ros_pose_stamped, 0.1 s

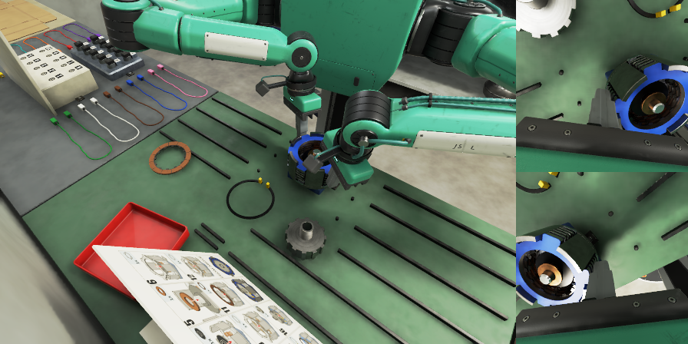R 342 10 913, 13 16 -98, -62 -75 -20, 0. L 445 133 912, -13 -16 -98, -63 -75 21, 0. Base. Camera 877 215 1418, -56 -36 -75, -51 86 -3
right_pose: {position: {x: 0.3420, y: 0.0100, z: 0.9132}, orientation: {x: -0.936, y: 0.337, z: -0.034, w: 0.096}}
right_gripper: {position: 0.0000}
left_pose: {position: {x: 0.4454, y: 0.1326, z: 0.9121}, orientation: {x: 0.935, y: -0.339, z: -0.034, w: 0.098}}
left_gripper: {position: 0.0000}
base: {forward: 0.0000, left: 0.0000, turn_left: 0.000}

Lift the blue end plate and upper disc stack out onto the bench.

right_pose: {position: {x: 0.3459, y: 0.0149, z: 0.9136}, orientation: {x: -0.936, y: 0.337, z: -0.033, w: 0.096}}
left_pose: {position: {x: 0.4413, y: 0.1279, z: 0.9125}, orientation: {x: 0.935, y: -0.339, z: -0.034, w: 0.098}}
base: {forward: 0.0001, left: 0.0000, turn_left: 0.000}
